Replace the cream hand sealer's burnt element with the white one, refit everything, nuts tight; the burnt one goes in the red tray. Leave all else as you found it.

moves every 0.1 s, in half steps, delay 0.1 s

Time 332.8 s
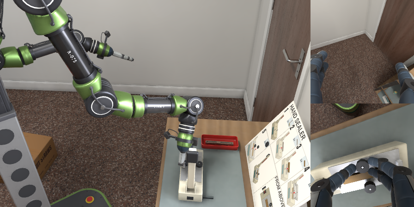C536 R523734462500600501514499599023t500479645i512520647m488519647e449648451 L452681586551557564578500437126t500575645i512426647m488426647e336643517

R498496499499340497500
R498496499499338497500t500500499
R500496500499338497500t500501499
R501496498499342496500
R503496499499356496500
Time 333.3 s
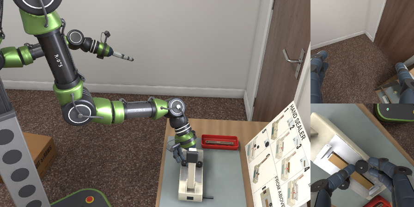C536 R523734462497600500419498559025t500477645i512520647m488519647e433651445 L452681586551557564578500437126t500575645i512426647m488426647e336644517

R500498500502374494500
R502498501502392494500t500502500
R503498499502426494500
R503496499501458496500
hold
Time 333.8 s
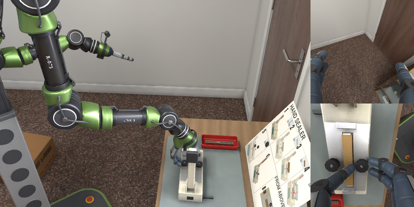C536 R523734462499600500400499496024t500479645i512520647m488519647e426651443 L452681586551557564578500437126t500575645i512426647m488426647e336644517

Rt500502500
Rt500501500
Rt500499500
Rt500499501i500496500m500496500
R498500499500502500500t500502499i500497499m500497499
R498500499500504500500t500507498i500495498m500495498
R498500499500508500500t500512496i500492497m500492497
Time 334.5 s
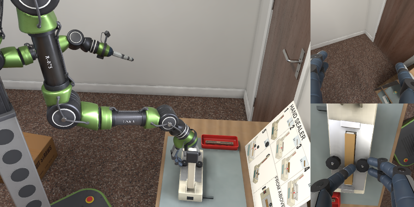C536 R523734462500600500400500494021t500479645i512517646m488517646e426651443 L452681586551557564578500437126t500575645i512426647m488426647e336644517

R498498499500518500500m500492497
R496498499500546500500
R496498499500574500500i500493498
R496500499500602500500
R496500499498624499500
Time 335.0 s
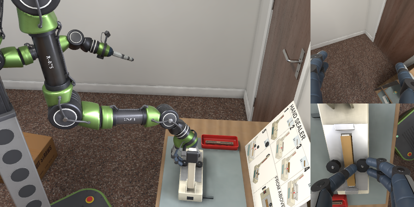C536 R523734462499600500402499519017t500481645i512515646m488515646e428651443 L452681586551557564578500437126t500575645i512426647m488426647e336644517

R499500497498642499500i500495498
R499500497498654499500
R497498497498660499500
R496498499498660499500
R496498499497660501500
